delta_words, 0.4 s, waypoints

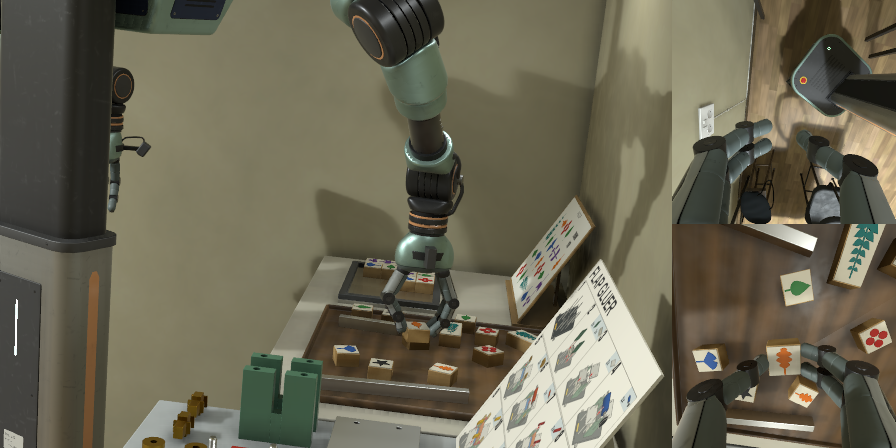R 169 493 1578, 0 100 0, 99 0 14, 31, tips 0 -24 145, 12 24 146, -12 24 146. L -411 441 2004, 0 100 0, 1 0 -100, 25, tips 0 22 145, 12 -21 146, -12 -21 146. Base. Camera 560, 2 21 98, 100 -9 0

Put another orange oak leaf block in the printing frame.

R right 10 up 10 away 50 close 15t500511497i500491498m500492498 L right 0 ccw 1 open 1t500500500i500500500m500500500 B501500500
